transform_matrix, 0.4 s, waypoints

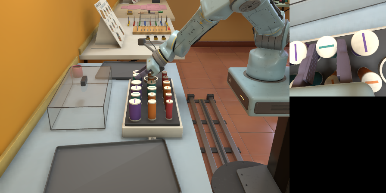R 583 79 121, 79 -1 -61, 0 -100 2, 30. Base. Camera 546 1113 514, 1 -90 -43, -100 -1 0
matrix: 0.609 0.004 0.793 0.583 0.018 -1.000 -0.010 0.079 0.793 0.020 -0.609 0.121; gripper: 0.030
base: 0.000 0.000 0.000

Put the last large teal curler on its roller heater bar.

matrix: 0.609 0.005 0.793 0.583 0.018 -1.000 -0.008 0.079 0.793 0.019 -0.609 0.113; gripper: 0.021
